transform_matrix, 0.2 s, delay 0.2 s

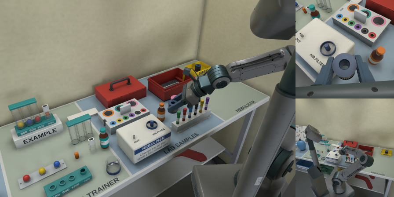R 320 301 174, 18 70 -69, 97 -24 0, 39. Camera -427 446 736, 82 -5 -57, -5 -100 1
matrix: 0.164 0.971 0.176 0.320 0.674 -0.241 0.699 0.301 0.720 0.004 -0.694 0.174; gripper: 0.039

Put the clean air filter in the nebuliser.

matrix: 0.164 0.970 0.177 0.309 0.673 -0.241 0.699 0.332 0.721 0.004 -0.693 0.172; gripper: 0.034
